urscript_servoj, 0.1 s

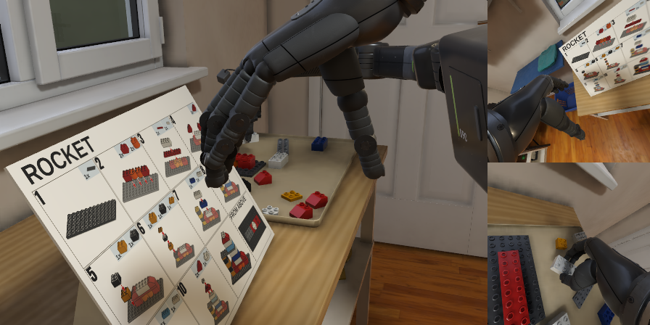R joints 89 69 -74 107 49 -98 94, 527 -443 61, 0 0 -100, 48 -88 0, 25, tips 16 27 124, 23 68 125, 5 67 125, -10 40 61, -21 40 55. L joints 122 90 -64 115 93 -97 26, 399 422 280, 0 0 -100, -100 0 0, 96, tips 15 12 123, 21 -106 124, 4 -106 125, -13 -107 122, -28 -104 102. Torso joints 139. Base. Camera 401 788 406, 10 -94 -32, -99 -10 -3
servoj([1.5576, 1.2070, -1.2879, 1.8596, 0.8552, -1.7086, 1.6347]) # right
rq_move(188) # right
set_thumb([0.016, 0.027, 0.124]) # right
set_index([0.023, 0.068, 0.125]) # right
set_middle([0.005, 0.067, 0.125]) # right
set_ring([-0.010, 0.040, 0.061]) # right
set_little([-0.021, 0.040, 0.055]) # right
servoj([2.1333, 1.5623, -1.1242, 2.0136, 1.6234, -1.6890, 0.4535]) # left
rq_move(0) # left
set_thumb([0.015, 0.012, 0.123]) # left
set_index([0.021, -0.106, 0.124]) # left
set_middle([0.004, -0.106, 0.125]) # left
set_ring([-0.013, -0.107, 0.122]) # left
set_little([-0.028, -0.104, 0.102]) # left
set_torso([0.139])
set_base([0.000, 0.000, 0.0000])

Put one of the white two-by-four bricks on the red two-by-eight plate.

servoj([1.5946, 1.0123, -1.2796, 1.7475, 0.8761, -1.9826, 1.9288]) # right
rq_move(227) # right
set_thumb([0.018, 0.058, 0.111]) # right
set_index([0.021, 0.050, 0.119]) # right
set_middle([0.005, 0.051, 0.118]) # right
set_ring([-0.010, 0.041, 0.058]) # right
set_little([-0.021, 0.040, 0.053]) # right
servoj([2.1340, 1.5624, -1.1236, 2.0135, 1.6240, -1.6902, 0.4534]) # left
set_base([0.000, 0.000, -0.0002])
